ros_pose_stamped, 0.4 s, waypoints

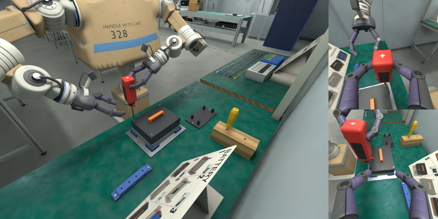R 331 -251 252, 11 76 -64, 99 -14 0, 57, tips 0 -36 146, 0 37 147. L 279 -154 291, -16 -88 -45, -98 19 -1, 35, tips 0 26 146, 0 -26 146. Base. Camera 738 -422 578, -55 55 -63, 70 71 2
right_pose: {position: {x: 0.3315, y: -0.2512, z: 0.2524}, orientation: {x: -0.684, y: -0.595, z: -0.318, w: 0.277}}
right_gripper: {position: 0.0569}
right_thumb: {thumb_x: 0.0000, thumb_y: -0.0365, thumb_z: 0.1463}
right_index: {index_x: 0.0000, index_y: 0.0370, index_z: 0.1466}
left_pose: {position: {x: 0.2792, y: -0.1545, z: 0.2912}, orientation: {x: 0.542, y: -0.658, z: 0.337, w: 0.400}}
left_gripper: {position: 0.0349}
left_thumb: {thumb_x: 0.0000, thumb_y: 0.0259, thumb_z: 0.1455}
left_index: {index_x: 0.0000, index_y: -0.0256, index_z: 0.1461}
base: {forward: 0.0000, left: 0.0000, turn_left: 0.000}

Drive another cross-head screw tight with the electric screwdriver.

right_pose: {position: {x: 0.3316, y: -0.2512, z: 0.2524}, orientation: {x: -0.684, y: -0.595, z: -0.318, w: 0.277}}
right_index: {index_x: 0.0000, index_y: 0.0371, index_z: 0.1466}
left_pose: {position: {x: 0.2788, y: -0.1539, z: 0.2855}, orientation: {x: 0.544, y: -0.659, z: 0.334, w: 0.398}}
left_gripper: {position: 0.0200}
left_thumb: {thumb_x: 0.0000, thumb_y: -0.0052, thumb_z: 0.1319}
left_index: {index_x: 0.0000, index_y: 0.0162, index_z: 0.1257}
